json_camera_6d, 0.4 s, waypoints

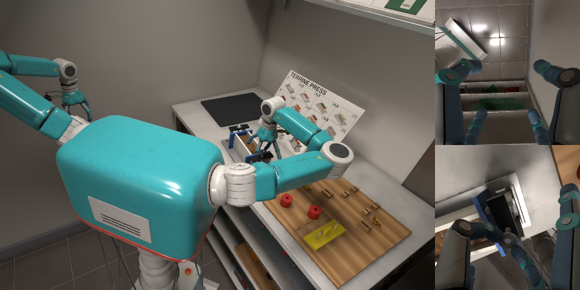R 193 27 1097, -6 78 62, -69 42 -59, 17, tips 0 -16 111, 83 0 118, 0 15 111, -79 0 120. L -599 -123 1129, -7 78 62, -95 -24 19, 89, tips 0 51 123, 51 0 123, 0 -51 123, -51 0 123. Base. Camera 831, 6 -78 -62
{"right": {"position": [0.193, 0.027, 1.097], "rotation": [0.725, 0.461, -0.512, -0.686, 0.420, -0.594], "gripper": 0.017, "thumb": [0.000, -0.016, 0.111], "index": [0.083, 0.000, 0.118], "middle": [0.000, 0.015, 0.111], "ring": [-0.079, 0.000, 0.120]}, "left": {"position": [-0.599, -0.123, 1.129], "rotation": [-0.298, 0.578, -0.760, -0.952, -0.235, 0.194], "gripper": 0.089, "thumb": [0.000, 0.051, 0.123], "index": [0.051, 0.000, 0.123], "middle": [0.000, -0.051, 0.123], "ring": [-0.051, 0.000, 0.123]}, "base": [0.000, 0.000, 0.000]}

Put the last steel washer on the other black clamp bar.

{"right": {"position": [0.192, 0.031, 1.100], "rotation": [0.725, 0.463, -0.509, -0.686, 0.422, -0.593], "gripper": 0.002, "thumb": [0.000, -0.013, 0.109], "index": [0.083, 0.000, 0.118], "middle": [0.000, 0.009, 0.108], "ring": [-0.080, 0.000, 0.119]}, "left": {"position": [-0.599, -0.123, 1.128], "rotation": [-0.290, 0.580, -0.762, -0.955, -0.230, 0.189], "gripper": 0.090, "thumb": [0.000, 0.052, 0.123], "index": [0.052, 0.000, 0.123], "middle": [0.000, -0.052, 0.123], "ring": [-0.052, 0.000, 0.123]}, "base": [0.001, 0.000, 0.000]}
